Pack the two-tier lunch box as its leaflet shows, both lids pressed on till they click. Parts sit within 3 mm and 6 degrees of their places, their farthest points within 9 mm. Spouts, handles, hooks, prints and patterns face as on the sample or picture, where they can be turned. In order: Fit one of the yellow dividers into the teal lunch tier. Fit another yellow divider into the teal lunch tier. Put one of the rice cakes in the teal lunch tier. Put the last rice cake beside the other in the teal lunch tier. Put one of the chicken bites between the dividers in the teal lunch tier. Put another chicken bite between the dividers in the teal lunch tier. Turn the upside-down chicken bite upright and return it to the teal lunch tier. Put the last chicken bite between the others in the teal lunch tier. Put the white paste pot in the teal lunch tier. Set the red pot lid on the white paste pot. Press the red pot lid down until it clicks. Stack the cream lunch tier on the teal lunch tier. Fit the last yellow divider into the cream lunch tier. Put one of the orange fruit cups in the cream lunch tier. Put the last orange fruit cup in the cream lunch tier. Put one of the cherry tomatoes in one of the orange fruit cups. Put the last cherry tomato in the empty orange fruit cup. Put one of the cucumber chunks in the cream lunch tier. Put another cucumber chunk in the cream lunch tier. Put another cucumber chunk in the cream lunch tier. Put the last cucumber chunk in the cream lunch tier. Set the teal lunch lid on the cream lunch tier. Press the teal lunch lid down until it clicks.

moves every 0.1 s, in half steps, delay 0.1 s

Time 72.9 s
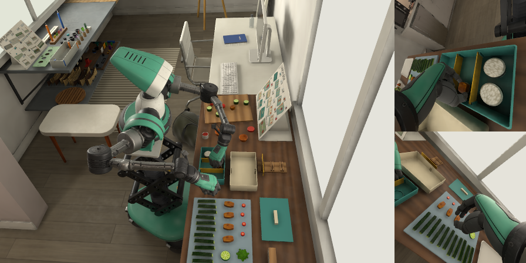C544 R498793457499600501600500509013t515533625i524561625m506561625r490540566l479539559e390739461 L509835529519598497578486561017t515476624i515433625m506456569r490459561l479460556e501785623

L500500500
hold
Lt500497500i500503500
Lt500499500i500501500
Lt500501500i500499500
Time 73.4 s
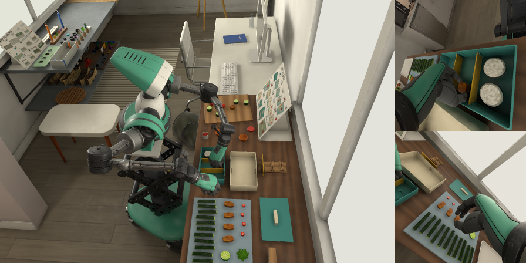C544 R498793457499600501600500509013t515533625i524561625m506561625r490540566l479539559e390739461 L509835529519598497578486561017t514476624i515432625m507456568r490458561l479460555e501785623

hold
hold
Li500501500
hold
L499496502
L497476501
